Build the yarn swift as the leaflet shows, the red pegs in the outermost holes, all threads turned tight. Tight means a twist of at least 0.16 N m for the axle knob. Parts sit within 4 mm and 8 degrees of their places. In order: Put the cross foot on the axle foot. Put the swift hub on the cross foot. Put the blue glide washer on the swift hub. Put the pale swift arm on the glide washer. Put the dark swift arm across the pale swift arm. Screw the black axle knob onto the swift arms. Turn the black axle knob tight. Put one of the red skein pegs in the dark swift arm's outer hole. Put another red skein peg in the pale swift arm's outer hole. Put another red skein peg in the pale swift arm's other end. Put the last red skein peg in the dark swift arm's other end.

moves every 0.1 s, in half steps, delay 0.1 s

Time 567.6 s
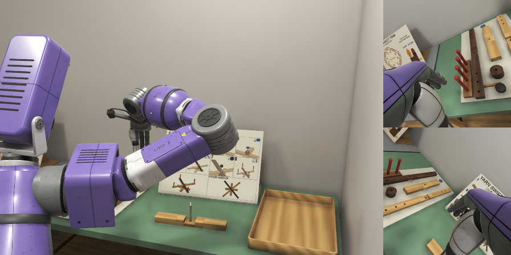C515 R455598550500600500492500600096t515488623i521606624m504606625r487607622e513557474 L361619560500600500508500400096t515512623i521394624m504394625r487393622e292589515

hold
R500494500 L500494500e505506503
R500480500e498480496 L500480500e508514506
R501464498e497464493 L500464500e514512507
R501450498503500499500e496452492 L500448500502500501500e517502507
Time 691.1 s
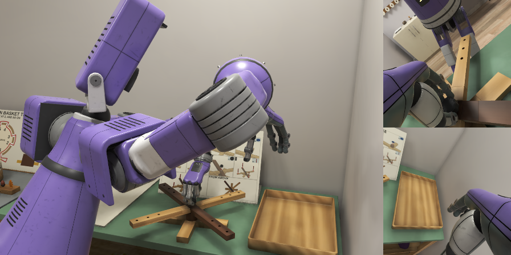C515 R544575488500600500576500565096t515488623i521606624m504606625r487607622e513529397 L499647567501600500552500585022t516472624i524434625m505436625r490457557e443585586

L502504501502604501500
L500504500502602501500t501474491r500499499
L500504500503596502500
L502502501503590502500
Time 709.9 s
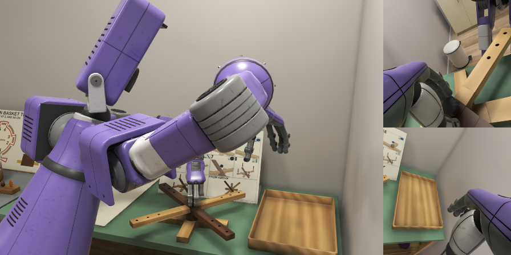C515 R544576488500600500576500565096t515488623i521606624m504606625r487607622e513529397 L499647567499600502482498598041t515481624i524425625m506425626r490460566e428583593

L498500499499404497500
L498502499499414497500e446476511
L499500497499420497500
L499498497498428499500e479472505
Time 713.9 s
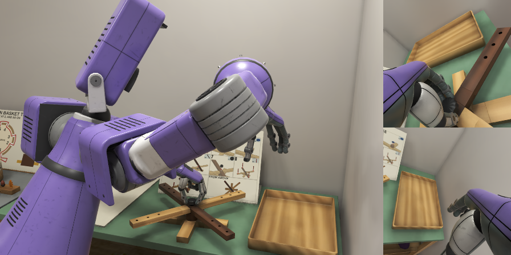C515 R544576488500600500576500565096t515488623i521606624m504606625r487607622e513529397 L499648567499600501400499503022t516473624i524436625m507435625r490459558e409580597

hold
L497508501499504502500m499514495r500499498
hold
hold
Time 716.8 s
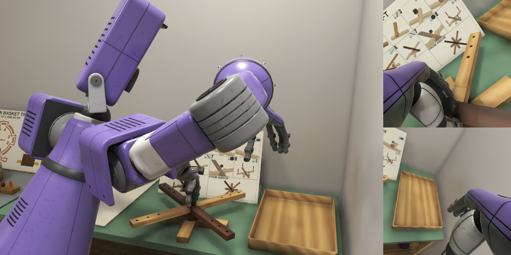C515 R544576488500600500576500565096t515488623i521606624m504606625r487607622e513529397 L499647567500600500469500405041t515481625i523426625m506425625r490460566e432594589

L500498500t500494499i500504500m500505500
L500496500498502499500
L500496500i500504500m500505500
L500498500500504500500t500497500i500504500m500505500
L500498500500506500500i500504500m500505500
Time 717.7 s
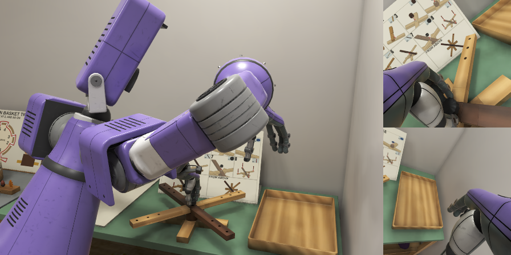C515 R544576488500600500576500565096t515488623i521606624m504606625r487607622e513529397 L499647567500600500461500408027t515475624i524433625m506433626r490460566e429593590

L498508499498560499500t503473491i498511496m499513495
L500500500500500500500t502472490i498513496m499513495r500500497
Li499514496m499513495r500500497
hold
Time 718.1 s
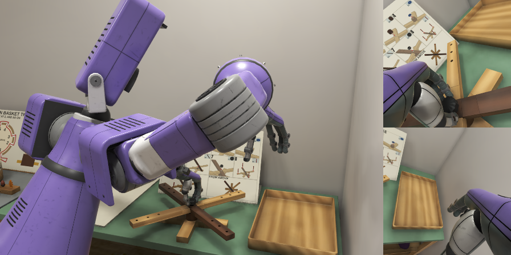C515 R544575488500600500576500565096t515488623i521606624m504606625r487607622e513529397 L498648567500600500436500423023t516472624i523434625m506435624r490460563e423592592

Lr500500497
Li498513496r500499497
hold
L502502501500504500500t502482495i498509498m501509498r500499497
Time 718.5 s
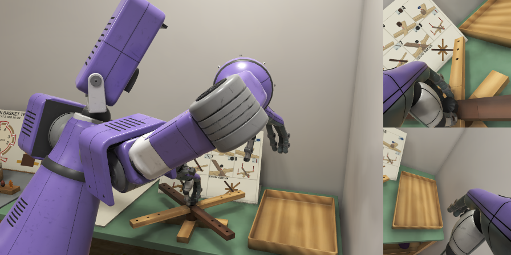C515 R544575488500600500576500565096t515488623i521606624m504606625r487607622e513529397 L499648567500600500447500415022t515472624i524434625m505435624r490459559e426593591

L500506500500510500500
L500510500500524500500t503480494m501509497r500499498
L500512500500540500500t503477492i499511497m500511496
L500510500499556502500t503474490i498512496m500512495r500498499
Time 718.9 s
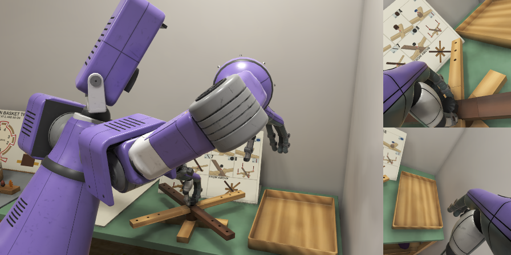C515 R544575488500600500576500565096t515488623i521606624m504606625r487607622e513529397 L499648567500600501441500420023t515473624i523434625m506435625r490458556e423592592

L500510500499572502500t503472490i498513496
L500508500500570500500
L500508500498558499500m499511496
L500510500497548501500
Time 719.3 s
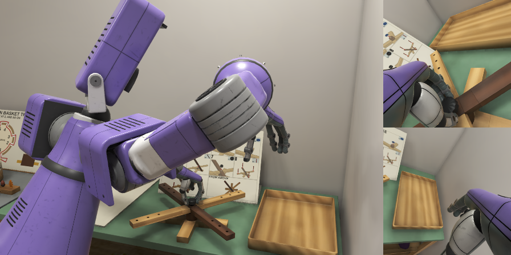C515 R544576488500600500576500565096t515488623i521606624m504606625r487607622e513529397 L499648567500600501412500453022t516473624i523435625m507436624r490456555e413588595

L500510500499544502500
L500510500500544500500
L500508500500544500500
L500508500500544500500
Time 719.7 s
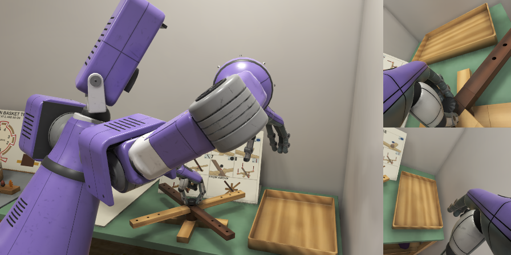C515 R544575488500600500576500565096t515488623i521606624m504606625r487607622e513529397 L499648567500600501401500484022t517473624i523435625m506437624r490456555e408585596

L501510498499544502500t499472490m500509497
L501510498499546502500
L501508498500544500500
L502500501500500500500
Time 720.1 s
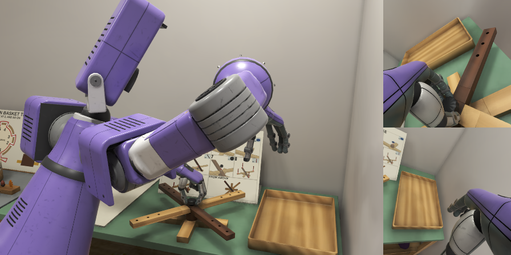C515 R544575488500600500576500565096t515488623i521606624m504606625r487607622e513529397 L499648568500600501401500516021t519473624i523434625m505438624r490456555e408581597

Lt495472489
hold
hold
Lt496472490
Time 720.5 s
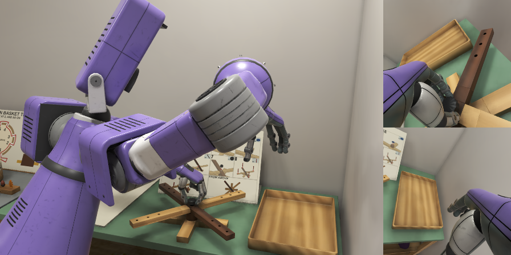C515 R544575488500600500576500565096t515488623i521606624m504606625r487607622e513529397 L499648568500600501401500515022t518473624i523434625m505437625r490456555e407581597

hold
L500504500
L500508500t495472490
L500510500
L500512500
L500512500499506502500
L500512500499514502500
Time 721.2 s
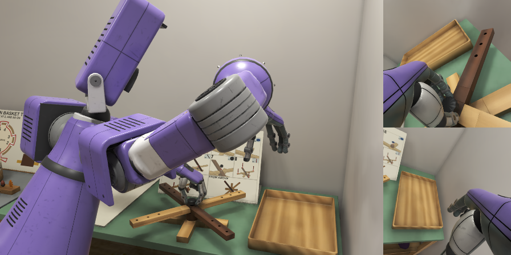C515 R544575488500600500576500565096t515488623i521606624m504606625r487607622e513529397 L499648568501600501401500515022t517473624i523434625m505437625r490456555e407581597

L500512500501518503500
L500512500502520501500t494472489m501508497
L500512500500516500500
hold
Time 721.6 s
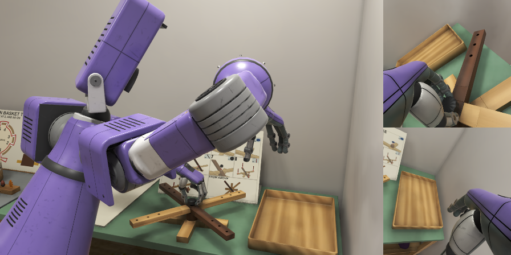C515 R544575488500600500576500565096t515488623i521606624m504606625r487607622e513529397 L499648568501600501404500527021t517473624i523434625m506438624r490456555e408580597

hold
L502500501500500500500
hold
hold
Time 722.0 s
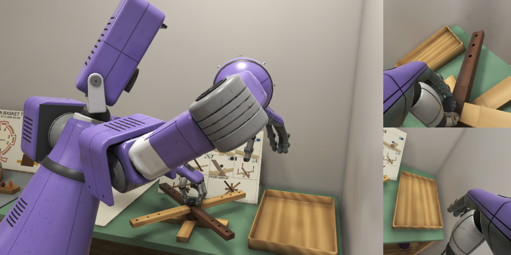C515 R544576488500600500576500565096t515488623i521606624m504606625r487607622e513529397 L499648568501600501404501527022t517473624i523434625m506437625r490456555e408580597

hold
hold
L500500500500500500500t495473489m500508497
hold
hold
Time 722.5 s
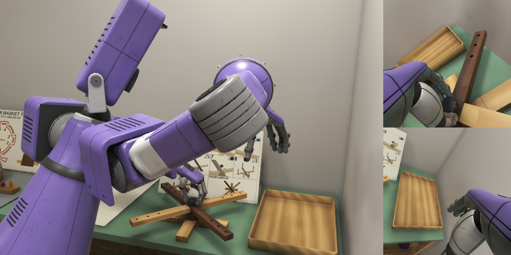C515 R544575488500600500576500565096t515488623i521606624m504606625r487607622e513529397 L499648568502600501404501527022t515472624i523434625m506437625r490456555e408580597

hold
L499506497501484503500t497482494i500509497m500506498
L498512496501466506500t500496499i500502499m500502499
L498512496501472503500t502501500i500499500m500500499
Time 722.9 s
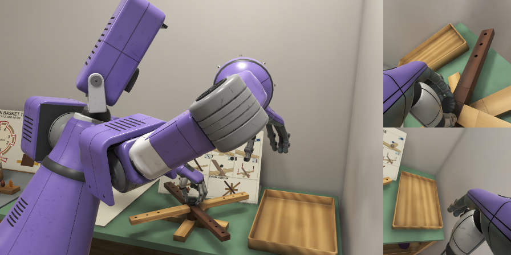C515 R544575488500600500576500565096t515488623i521606624m504606625r487607622e513529397 L499648568501600501402501519022t512472623i524435625m506435625r490456555e407581597

L498508499t503501500i499498500m500499500
L498506499499498502500t503501500i499497500m500499500
L498500499t502502500i500497500m500498500
L498490499t502506500i500493500m500493500r500501502
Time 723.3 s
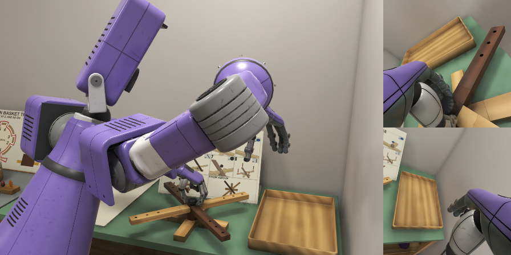C515 R544576488500600500576500565096t515488623i521606624m504606625r487607622e513529397 L499649568500600501401500510027t513475623i523432625m506433625r490456555e407582597

L494478501t502507501i501494501m500491501r500503506
L478454507t501505501r500503506
L454436517t500501500m500498500r500502507
L418448531t500499500
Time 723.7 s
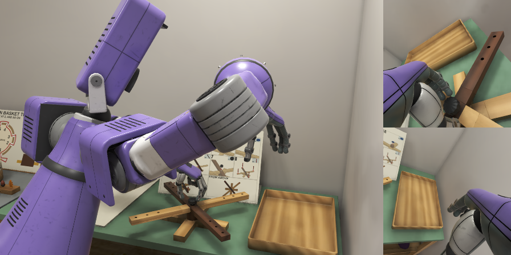C515 R544576488500600500576500565096t515488623i521606624m504606625r487607622e513529397 L497644568500600501401500510041t515481624i524426625m506425625r490459560e405580597

L388470542m500501500r500500504
L373488547
L370492549
L371496547
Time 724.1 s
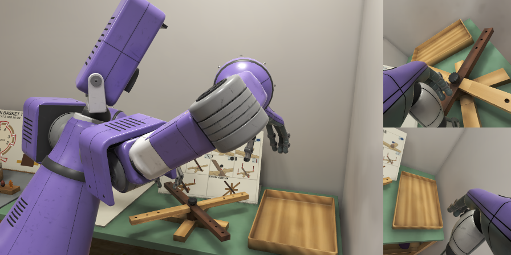C515 R544576488500600500576500565096t515488623i521606624m504606625r487607622e513529397 L477636576501600501401500510040t515481624i524426626m506425625r490460566e381574594

L372496548
L370496549
L370494549e400484417
L371494550501500503500e415492415
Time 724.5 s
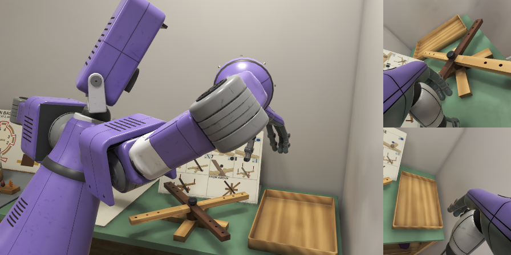C515 R544575488500600500576500565096t515488623i521606624m504606625r487607622e513529397 L447635586501600501401500510040t515481624i524426626m506425625r490460566e355570580

L370492549e426498413
L371492547
L370494549
L371492550
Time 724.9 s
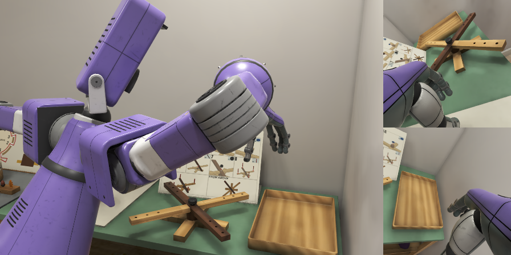C515 R544576488500600500576500565096t515488623i521606624m504606625r487607622e513530397 L419633596500600501401500510040t515481624i524426626m506425625r490460566e338568562

L372492548e475508451
L372494548498500503500e483514464
L371496547
L384500542
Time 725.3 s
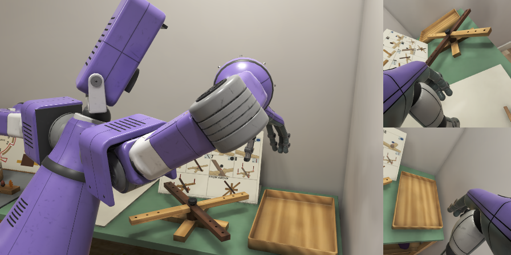C515 R544576488500600500576500565096t515488623i521606624m504606625r487607622e513529397 L393632606500600500401500510040t515480624i524426626m506425625r490460566e332570550

L403504535
L430514527
L456522518
L479518510
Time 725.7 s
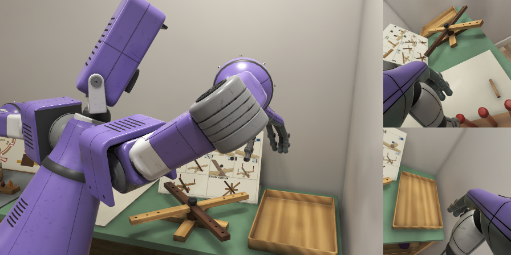C515 R544575488500600500576500565096t515488623i521606624m504606625r487607622e513529397 L375633612500600500401500510040t515480624i524426626m506425625r490460566e332571549

hold
hold
hold
L499512497500500500500t500496500i500506500m500505500
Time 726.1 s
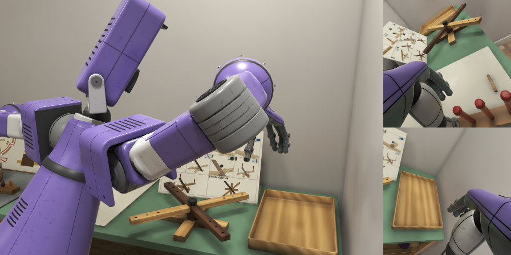C515 R544576488500600500576500565096t515488623i521606624m504606625r487607622e513529397 L373635612499600500401499510040t515480624i524426626m506425625r490460566e332571550

L499526494
L498540496t500496500i500506500m500505500
L498544499501500498500t500496500i500506500m500505500
L500540500i500506500m500505500
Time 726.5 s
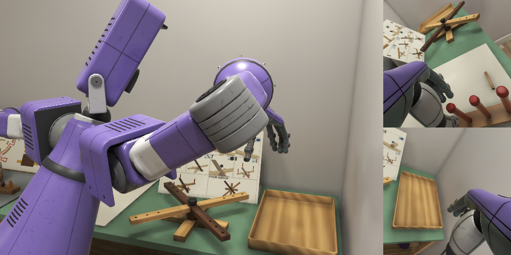C515 R544576488500600500576500565096t515488623i521606624m504606625r487607622e513529397 L373640612499600500401499510031t515477624i524431626m506430625r490460566e332572550

L500528500t500496500i500506500m500505500
L500516500t500496500i500506500m500505500
Lt500496500i500506500m500505500
Lt499496500i500506500m500505500
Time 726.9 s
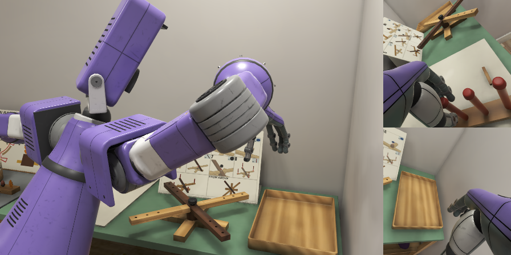C515 R544576488500600500576500565096t515488623i521606624m504606625r487607622e513529397 L373646612500600500401500511018t516472624i524440626m506437625r490460566e333574551

Lt499496500i500506500m500505500
Lt500496500i500507500m500505500
Lt500495500m500505500
Lt500495500m500505500
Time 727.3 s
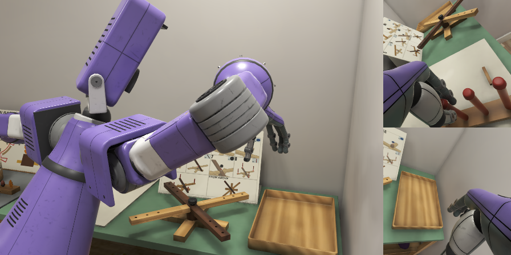C515 R544576488500600500576500565096t515488623i521606624m504606625r487607622e513529397 L373646612500600500401500511008t515468624i524446627m506443626r490460566e333574551

Lt500498499i499504498m500501499
Lt501494498i499506498m500502498r500500499
Lt501489497i498506498m500504497r500500497
Lt501489497
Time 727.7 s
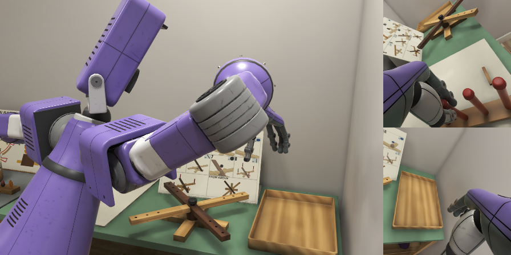C515 R544576488500600500576500565096t515488623i521606624m504606625r487607622e513529397 L373646612500600500401500511005t515467624i524449626m506444625r490460566e333574551

Lt501492497i498504498r500500497
Lr500500497
hold
Lt502492498i499504499r500500497
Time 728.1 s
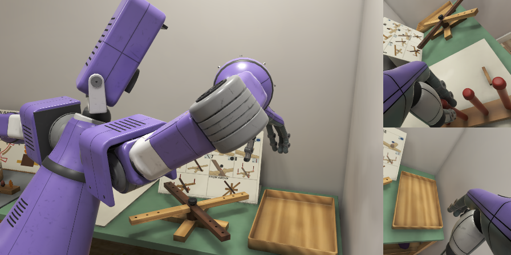C515 R544576488500600500576500565096t515488623i521606624m504606625r487607622e513529397 L373646612500600500401500511004t514466624i524449625m507445625r490460561e333574551

L500498500
L500492500r500499497
L500486500
L500478500
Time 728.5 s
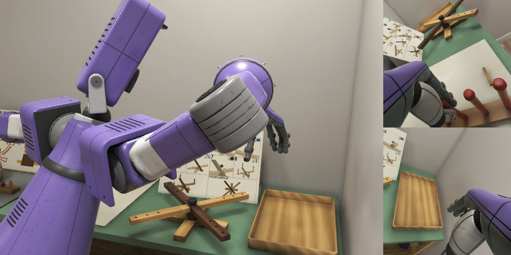C515 R544576488500600500576500565096t515488623i521606624m504606625r487607622e513529397 L373645612500600500401500511004t515467624i524450626m507445625r490459558e333574551

L506470499r500499499
L532456500
L563450500
L599462500
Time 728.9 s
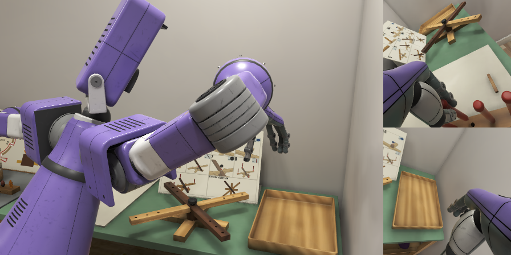C515 R544575488500600500576500565096t515488623i521606624m504606625r487607622e513529397 L377637612500600501401500510004t515467624i524450626m507445625r490458557e332572550

L625480501e521498544
L637492502500500500500
L640496501t501490497r500499499
L638496500t501489497m499505498
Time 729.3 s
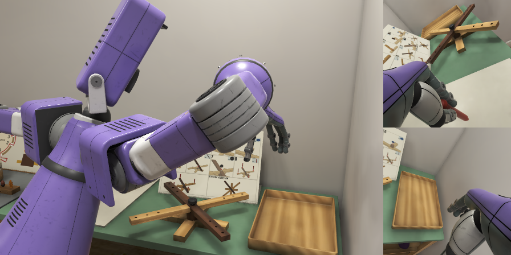C515 R544576488500600500576500565096t515488623i521606624m504606625r487607622e513529397 L402633612499600500401499510004t515467624i524450626m507445625r490458557e336570558

L636492499503498499500t501488497i499505498
L637488502
L637484502
L636478504m500506497
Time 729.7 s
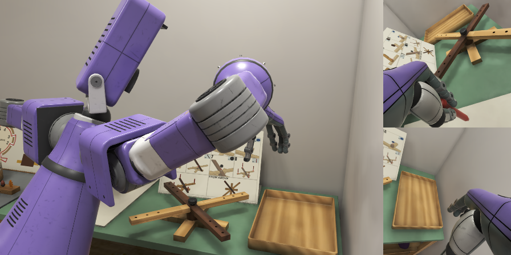C515 R544576488500600500576500565096t515488623i521606624m504606625r487607622e513529397 L431632613498600501400498510003t515465624i524450625m506445625r490457556e347569573

L633474504502500501500
L633468504e595498563
L633466504e602492556
L616476504
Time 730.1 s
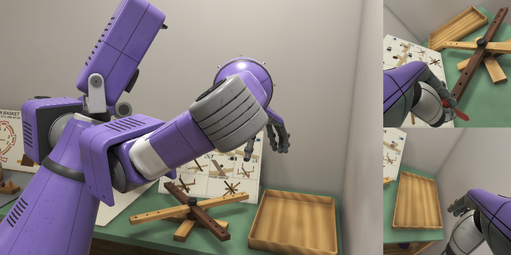C515 R544575488500600500576500565096t515488623i521606624m504606625r487607622e513529397 L459626614498600501401498510002t515465624i524450625m506444625r490457556e366570588

L597494504503500499500
L559514502
L526528501
L504524501
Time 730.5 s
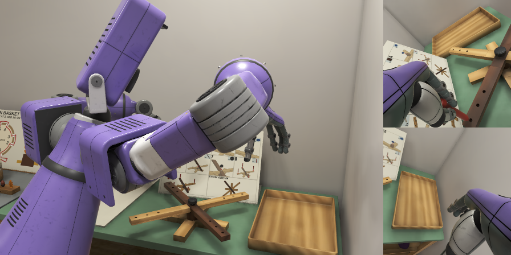C515 R545576488500600500576500565096t515488623i521606624m504606625r487607622e513529397 L476625614497600502401497510002t515465624i524450625m506444625r490457556e384569595

hold
hold
hold
L496504499501500498500
L494506498502500497500
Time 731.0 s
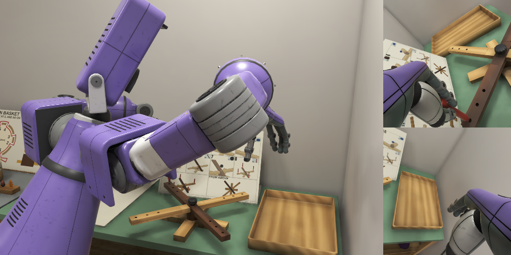C515 R544576488500600500576500565096t515488623i521606624m504606625r487607622e513529397 L477628614498600503400498510002t515465624i524450625m506444625r490457556e384570595

L495508497502500497500
L498508499
L500510500
L502510501
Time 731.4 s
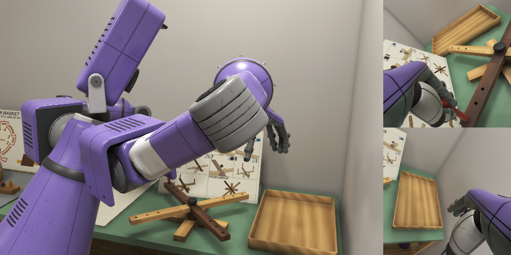C515 R544576488500600500576500565096t515488623i521606624m504606625r487607622e513529397 L476630614500600504400499510002t515465624i524450625m506444625r490457556e383571595

L500512500
L500514500
L500514500
L500510500
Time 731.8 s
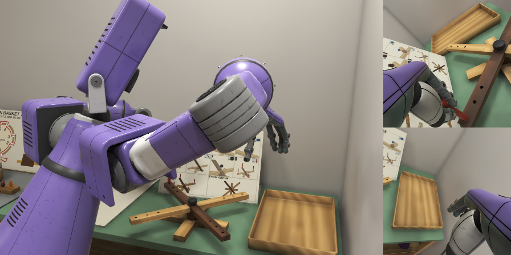C515 R544576488500600500576500565096t515488623i521606624m504606625r487607622e513529397 L476632614500600504400499510002t515465624i524450625m506444625r490457556e383572595

L500506500
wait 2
Li499503499m500507497
Lt501492497i499502499m500505497
L500498500t500497499i500501499m500502499
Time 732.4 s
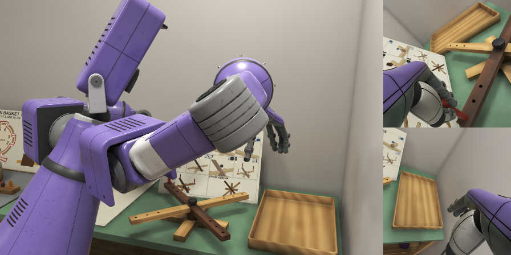C515 R544576488500600500576500565096t515488623i521606624m504606625r487607622e513529397 L476633614500600504400499510003t515465624i524450626m506444625r490457556e383572595

Lt500501500i500499500m500499500
L500496500t500501500m500499500
Lt500502500i500498500m500498500
L500494500t500502500i500498500m500498500
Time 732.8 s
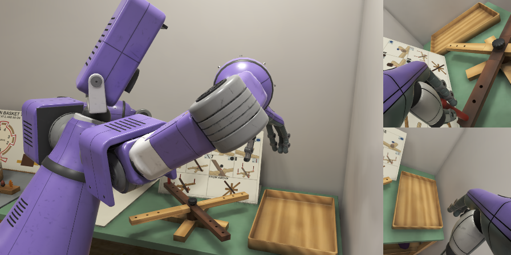C515 R544576488500600500576500565096t515488623i521606624m504606625r487607622e513529397 L476633614500600504400499510006t515467624i525449626m506442626r490457556e383572595

L500490500t500505500i500492500m500495500r500501501
L500480500t500510500i499486501m500490500r500501505
L498468499t500514500i500481500m500486500r500503507
L489438498t501509500i499486500r500502507
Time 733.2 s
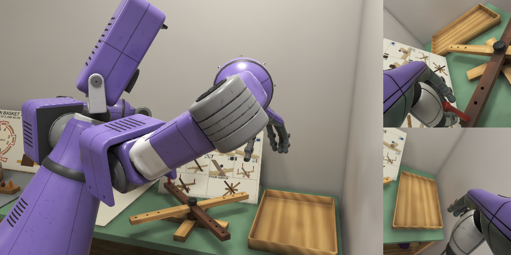C515 R544576488500600500576500565096t515488623i521606624m504606625r487607622e513529397 L476630614500600504400499510022t514474624i524438626m506435625r490458559e383571595

L472418495500498500500t501503500i500492499r500501505
L432440490500494500500
L391480486497490501500t500499500i500499500
L369510493497486501500r500500501
